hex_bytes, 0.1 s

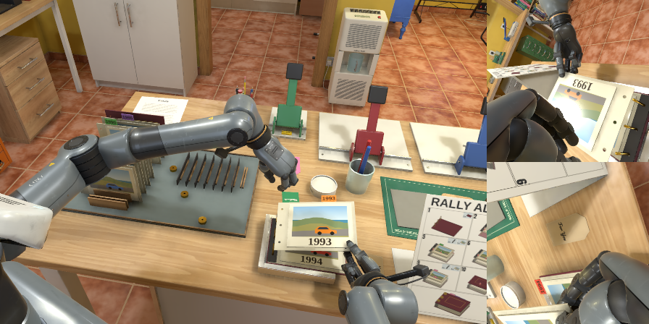R 281 739 542, -28 0 96, 25 97 8, 0, tips 17 39 123, 24 54 125, 6 54 124, -14 42 57. L 103 657 684, 11 94 31, -82 -9 56, 13, tips 16 -32 123, 25 -62 125, 6 -61 124, -13 -40 67. Base. Camera 870, 2 65 76, 100 -3 0

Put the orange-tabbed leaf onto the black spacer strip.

7FD805805800800800FFF8008008007F37E97FD80080880C7FD8177FA8008008007FF80A81EDC1800800800800800800800800800800800800800800800
